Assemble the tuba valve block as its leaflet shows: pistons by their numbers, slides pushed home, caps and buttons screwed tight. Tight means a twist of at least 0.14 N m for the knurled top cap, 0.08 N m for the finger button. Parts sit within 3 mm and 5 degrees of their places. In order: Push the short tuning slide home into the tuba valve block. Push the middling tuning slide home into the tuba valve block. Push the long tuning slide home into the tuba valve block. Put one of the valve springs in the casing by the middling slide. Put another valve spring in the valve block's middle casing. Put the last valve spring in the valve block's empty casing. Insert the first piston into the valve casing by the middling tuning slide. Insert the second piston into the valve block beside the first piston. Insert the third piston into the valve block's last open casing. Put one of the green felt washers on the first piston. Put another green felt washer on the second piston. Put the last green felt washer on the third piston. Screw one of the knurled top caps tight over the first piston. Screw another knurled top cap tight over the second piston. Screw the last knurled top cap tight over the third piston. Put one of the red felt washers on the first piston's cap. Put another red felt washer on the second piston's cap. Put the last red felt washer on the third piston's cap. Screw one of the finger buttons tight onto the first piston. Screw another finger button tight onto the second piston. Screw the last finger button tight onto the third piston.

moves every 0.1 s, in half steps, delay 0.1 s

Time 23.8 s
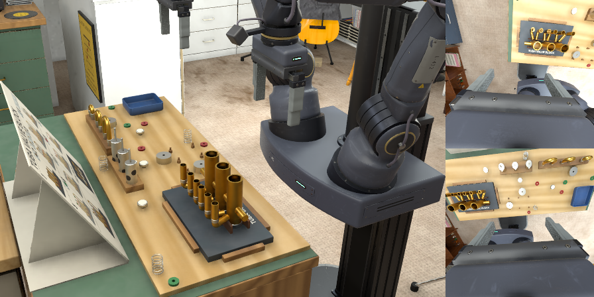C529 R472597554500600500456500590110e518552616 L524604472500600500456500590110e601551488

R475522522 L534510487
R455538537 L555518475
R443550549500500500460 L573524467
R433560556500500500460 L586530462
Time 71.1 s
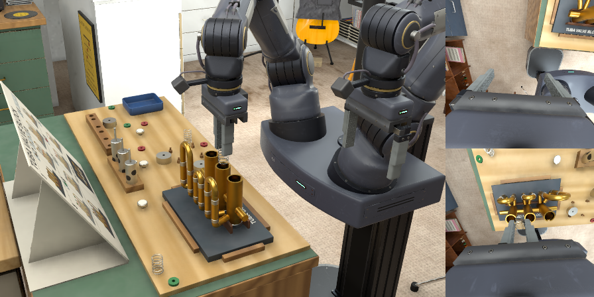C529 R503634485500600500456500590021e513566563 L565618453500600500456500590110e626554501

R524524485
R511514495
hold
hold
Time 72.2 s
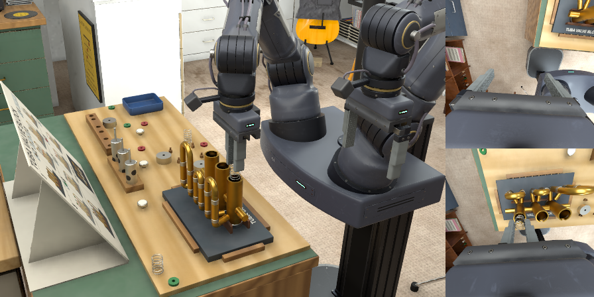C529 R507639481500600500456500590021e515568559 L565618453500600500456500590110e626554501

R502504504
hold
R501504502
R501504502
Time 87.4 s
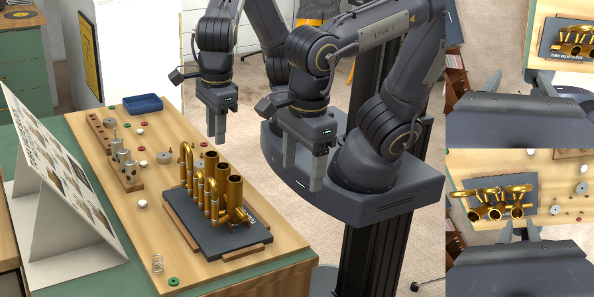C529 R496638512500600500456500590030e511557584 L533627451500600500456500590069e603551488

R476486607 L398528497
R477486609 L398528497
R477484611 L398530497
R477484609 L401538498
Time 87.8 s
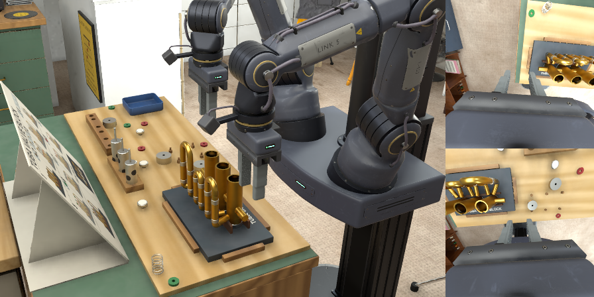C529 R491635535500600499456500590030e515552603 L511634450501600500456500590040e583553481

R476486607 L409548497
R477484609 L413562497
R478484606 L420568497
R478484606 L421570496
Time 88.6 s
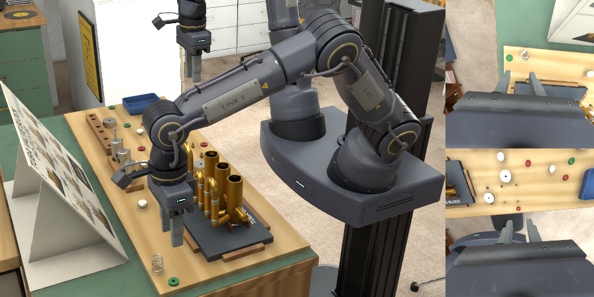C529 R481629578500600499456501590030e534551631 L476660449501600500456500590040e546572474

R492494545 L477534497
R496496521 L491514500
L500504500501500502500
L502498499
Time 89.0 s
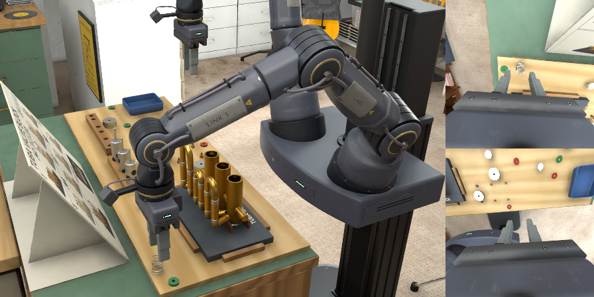C529 R479628587500600500456500590030e539551634 L471666449500600500456500590040e540578473

hold
hold
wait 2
R504500498 L501496502
hold
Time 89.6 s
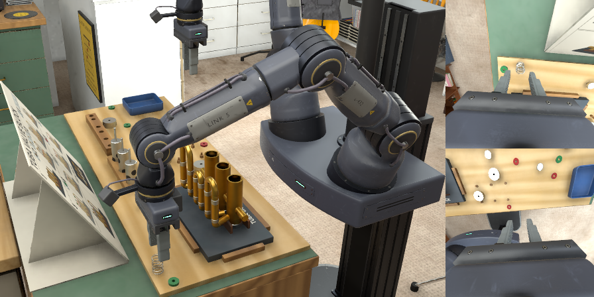C529 R479628586500600500456500590030e539551634 L471666449500600500456500590040e540578473

hold
hold
L500514500
L497526497
L497530497
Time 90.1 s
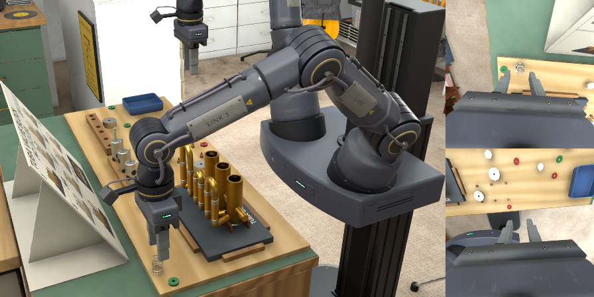C529 R479628586500600500456500590030e539551634 L471667449500600500456500590040e539579473

R502498499 L500520500
L503510501
hold
hold
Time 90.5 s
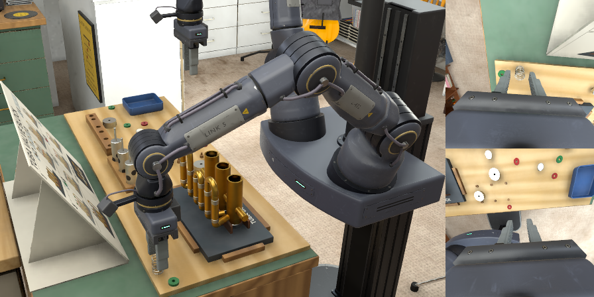C529 R479628586500600500456500590030e539551634 L470672449500600500456500590040e538581472

L501498502500500500479
hold
hold
hold
hold
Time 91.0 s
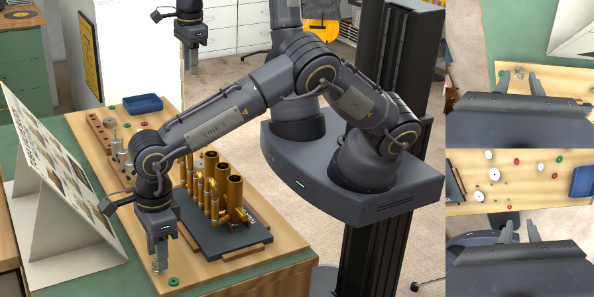C529 R479628586500600500456500590030e539551634 L470672449500600500456500590033e538581472

hold
hold
hold
L506480508
L511458519
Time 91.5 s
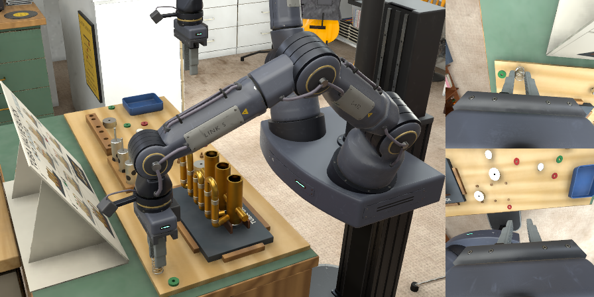C529 R479628586500600500456500590030e539551634 L470672449500600500456500590020e538581472

L519434542
L529424559
L533418573
L535418578
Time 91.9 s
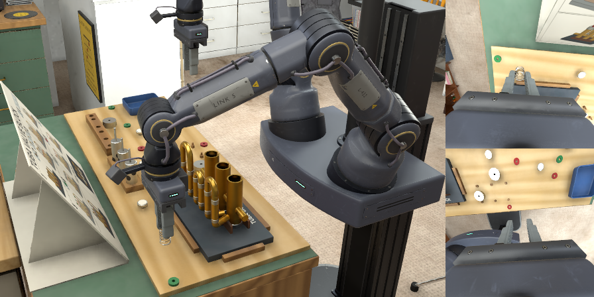C529 R479628586500600500456500590030e539551634 L474658458500600500456500590020e544572476

L535422578
L536420580
L536420580
L537422582
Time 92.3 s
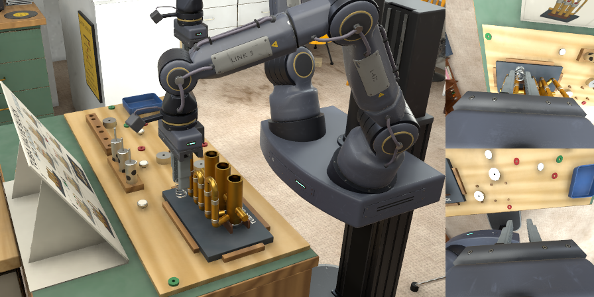C529 R479628586500600500456500590030e539551634 L481642475500600500456500590020e554561484

L538426584
L537438582
L535462578
L533494575
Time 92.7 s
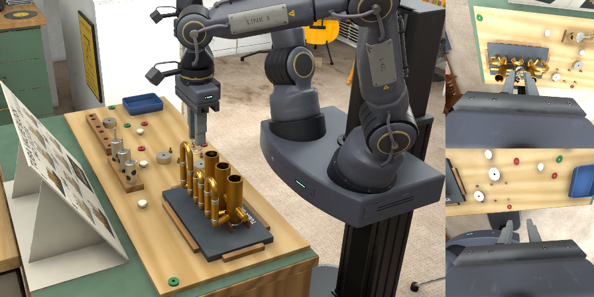C529 R479628586500600500456500590030e539551634 L489628492500600500456500590020e565554490

L531528565
L527550556
L520550539
L513538525
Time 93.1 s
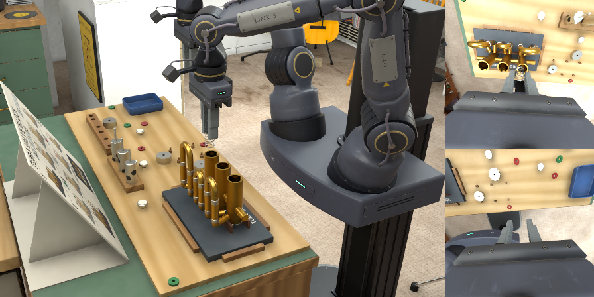C529 R479628586500600500456500590030e538551634 L494634505500600500456500590020e568552493

L507518510
hold
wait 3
L502502499
L500504500
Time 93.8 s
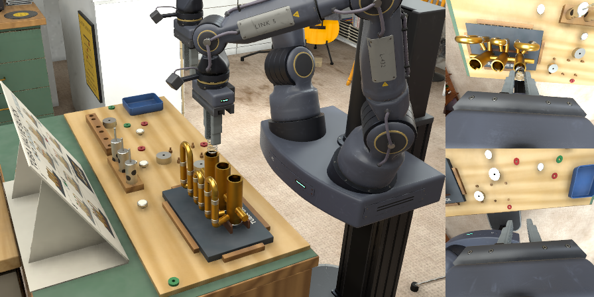C529 R479628586500600500456500590030e539551634 L495638507500600500456500590020e568552493

L500506500
L500506500
L502506499
hold
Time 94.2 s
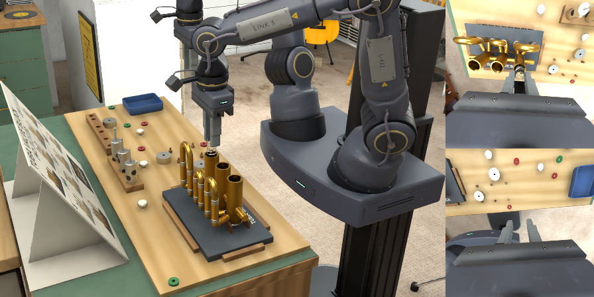C529 R479628586500600500456500590030e539551634 L495639507500600500456500590020e567553493

L502502499
L503504501
L503506501
L503506501
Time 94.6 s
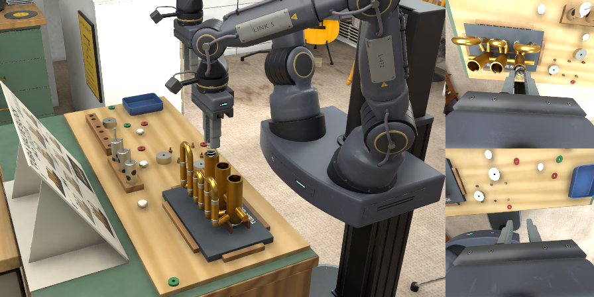C529 R479628586500600500456500590030e539551634 L495640507500600500456500590020e566553493

L502506499
L502508499
L502508499
L502508499
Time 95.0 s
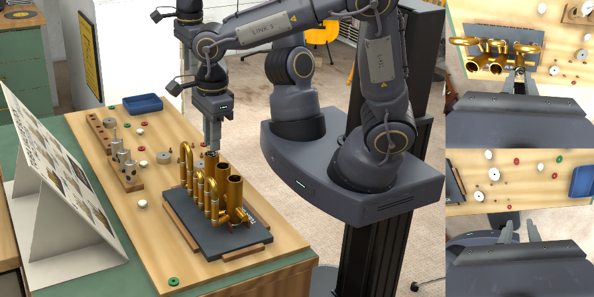C529 R479628586500600500456500590030e539551634 L495642507500600500456500590020e566553493

L502508499
L503508501
L504506500
L504504500
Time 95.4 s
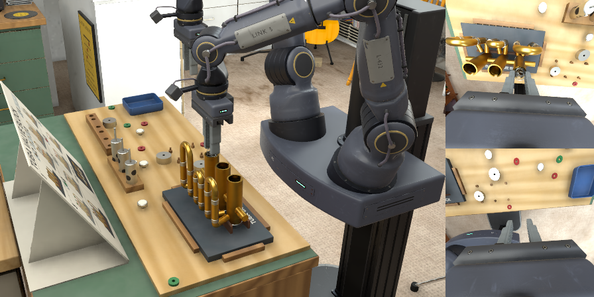C529 R479628586500600500456500590030e539551634 L495644507500600500456500590020e565553493

L502502499
hold
hold
hold
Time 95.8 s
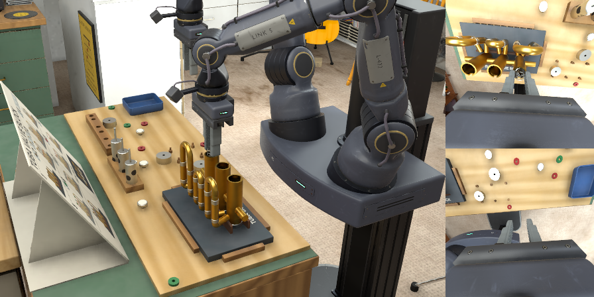C529 R479628586500600500456500590030e539551634 L495645507500600500456500590020e565553493

R492504488 L503498501500500500509
R479508472 L504496498
R463516451 L510486493
R451522434500500500490 L521472484
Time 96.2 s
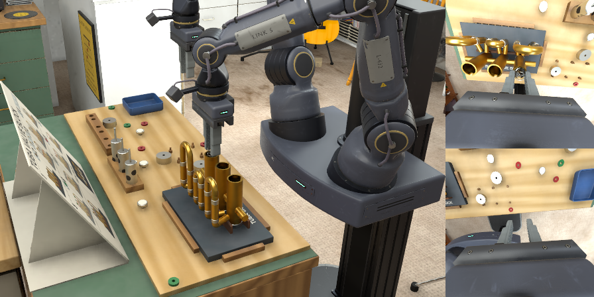C529 R476630582500600500456500590030e535551632 L495644507500600500456500590026e565553493

R447526425 L543466470
R443526422 L563466454
R443526422 L576468444
R442526423 L580470440
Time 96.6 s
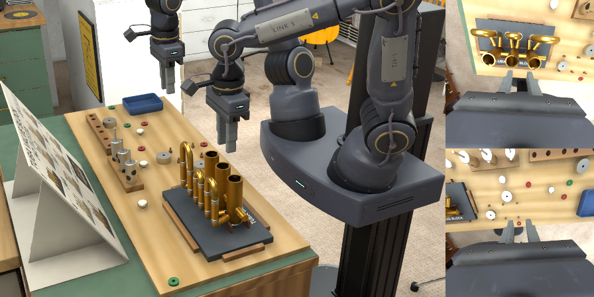C529 R464635567501600500456500590020e520552620 L505638499500600500456500590029e575551491

R441526421 L584472438
R442526423 L582474439
R442526423 L582474439
R442528425e438544436 L584474438
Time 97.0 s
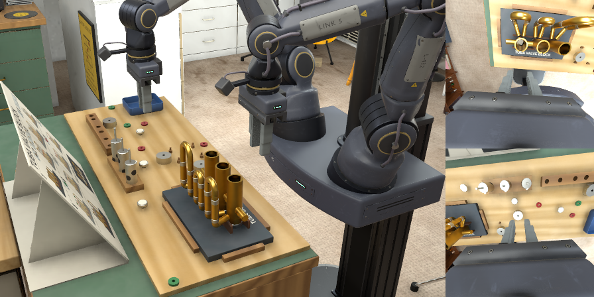C529 R451641551501600500456500590020e505557605 L521632486500600500456499590029e594550488

R448532433 L584474438
R457536449 L582474439
R474532466 L584472438
R487524482 L582472439
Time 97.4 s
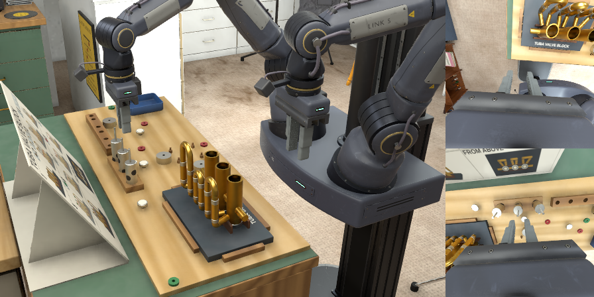C529 R441648537501600500456500590020e493566593 L539627473500600501456499590029e612552490

R496512495 L580472440
L579474441
L576476444
L567478450
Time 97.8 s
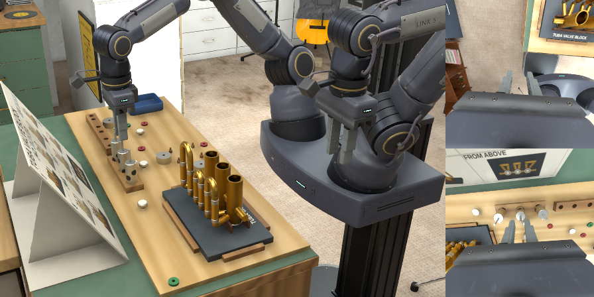C529 R440651536500600500456500590020e491569590 L555621460500600501456499590029e624555494

L551482462
L531488477
R501500502 L516494491
hold
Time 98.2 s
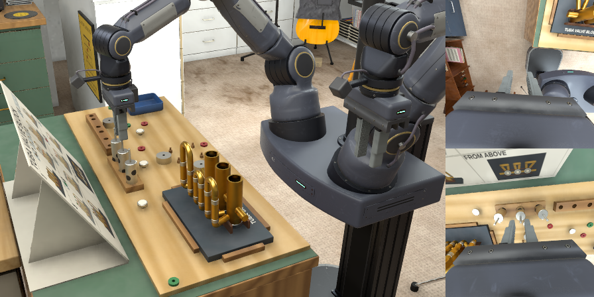C529 R440651536500600500456500590020e491569590 L564618453500600501456499590029e629557497

hold
L501498502
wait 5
R500510504
R499522507
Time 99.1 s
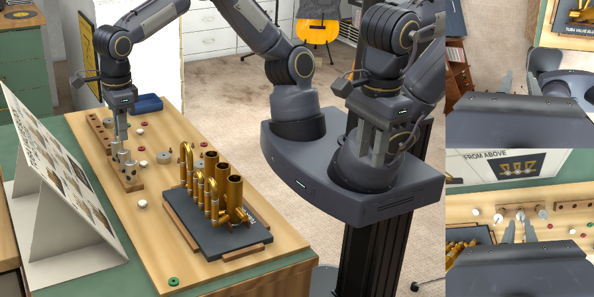C529 R440651536500600500456500590020e491569590 L565618453500600500456500590029e629557497

R501532506
R501534502
R501528502
R501518502
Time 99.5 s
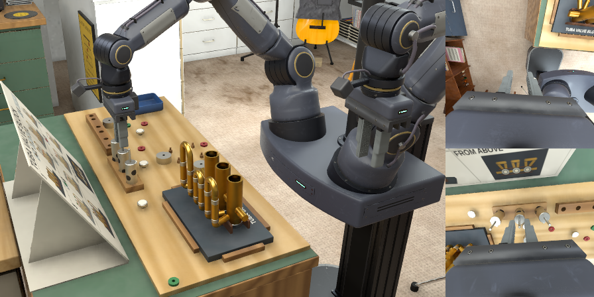C529 R440657536500600500456500590020e490570590 L565618453500600500456500590029e629557497

R502508504
hold
hold
R501498502500500500480
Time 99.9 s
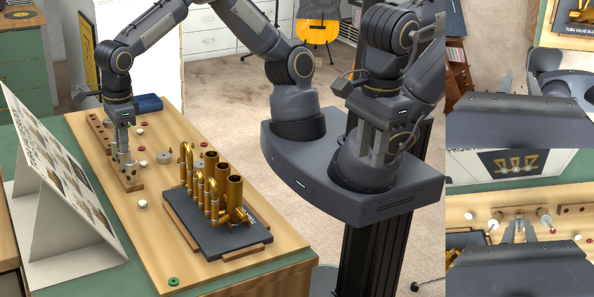C529 R440660537500600500456500590020e489571589 L565618453500600500456500590029e629557497

hold
hold
hold
hold
hold
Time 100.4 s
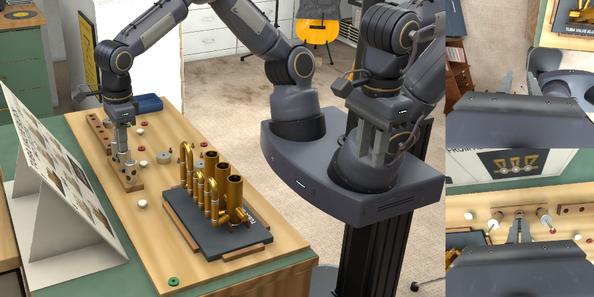C529 R440660537500600500456500590005e489571589 L565618453500600500456500590029e629557497

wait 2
R502482499
R504466498
R507446497
R514434492
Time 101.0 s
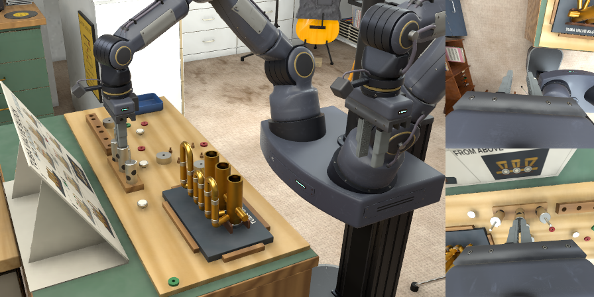C529 R440655536500600500456500590004e490570589 L565618453500600500456500590029e629557497

R523418483
R531406477
R540402471
R546408466
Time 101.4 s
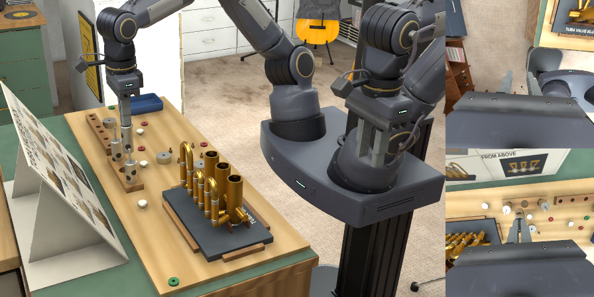C529 R445638532500600500456500590004e495565590 L565618453500600500456500590029e629557497

R557424457
R567436448
R573448443
R578452439
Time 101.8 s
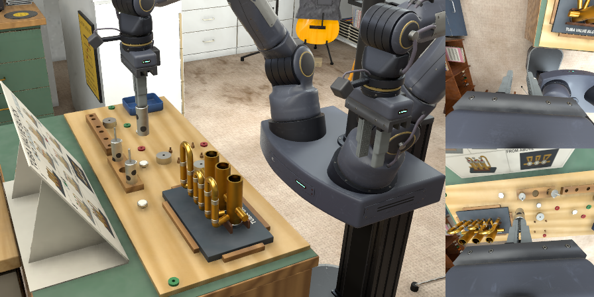C529 R457623522500600500456500590004e501562587 L565618453500600500456500590029e629557497

R581456437
R583462436
R585474436
R583490436
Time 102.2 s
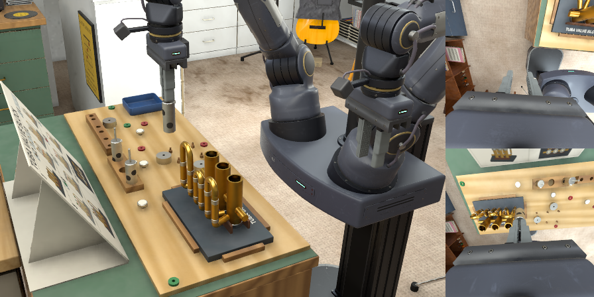C529 R474614509500600500456500590004e507560580 L565618453500600500456500590029e629557497

R585502436
R586508433
R583520436
R580530438
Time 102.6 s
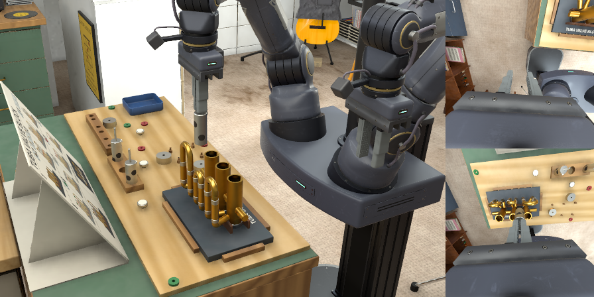C529 R492615494500600501456499590004e513561570 L565618453500600500456500590029e629557497

R570536447
R557536457
R542534470
R526526484
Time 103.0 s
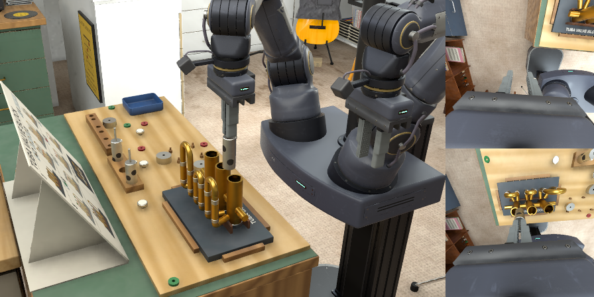C529 R505623483500600501456500590004e518564561 L565618453500600500456500590029e629557497

R511514495
hold
hold
hold
hold
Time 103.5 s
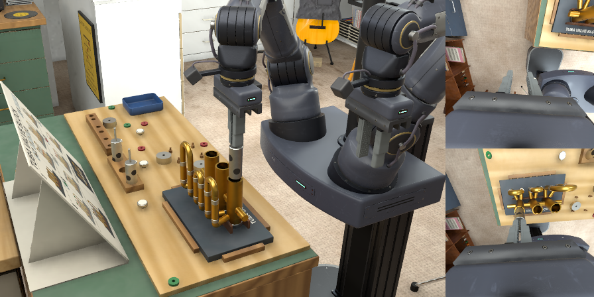C529 R507626482500600500456500590004e519565559 L565618453500600500456500590029e629557497

hold
hold
R500496504
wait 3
R502500504
R502502504
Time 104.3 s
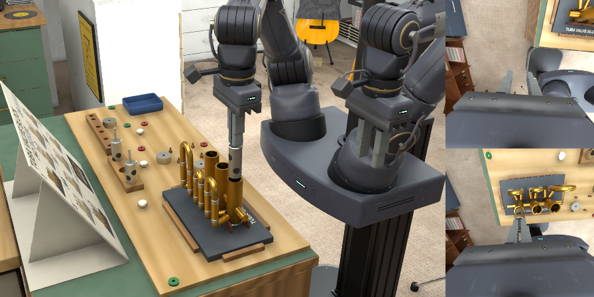C529 R507626482500600500456500590004e519565559 L565618453500600500456500590029e629557497

R503504501
R501506502
hold
R502502504e492502501
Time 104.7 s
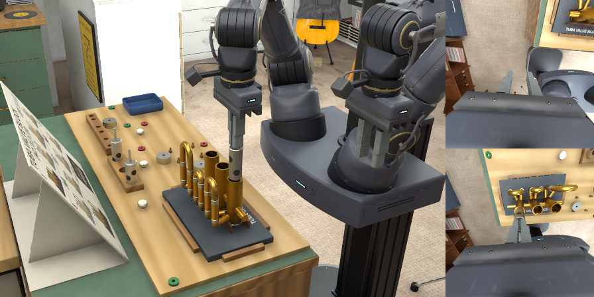C529 R507627482500600500456500590004e519565559 L565618453500600500456500590029e629557497

R502502504
R502504504
R502504504
hold
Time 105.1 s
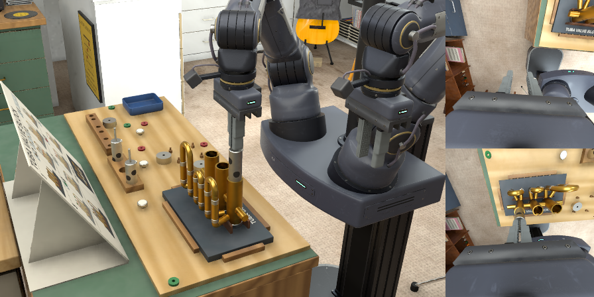C529 R507628482500600500456500590004e518565560 L565618453500600500456500590029e629556497

hold
hold
R502512504
R502526504
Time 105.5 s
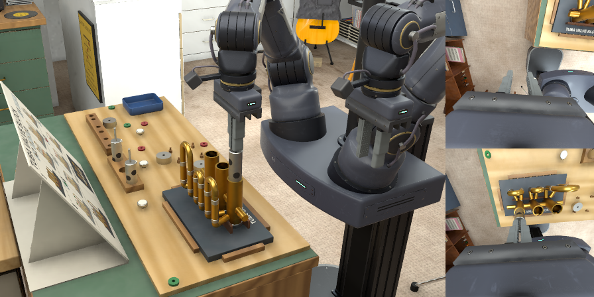C529 R507629482500600500456500590004e518565560 L565618453500600500456500590029e629556497

R502536504
R502538504
R502540504
R502538504
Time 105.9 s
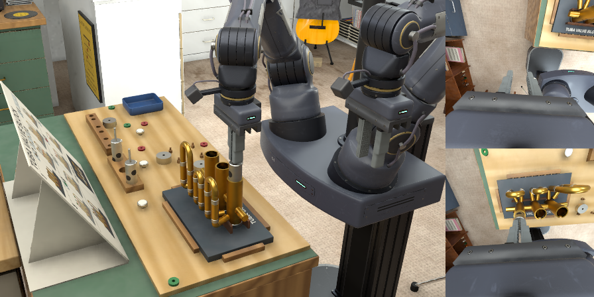C529 R507636482500600500456500590004e517566559 L565618453500600500456500590029e629556497

R502532504
R502528504
R502518504
R502512504
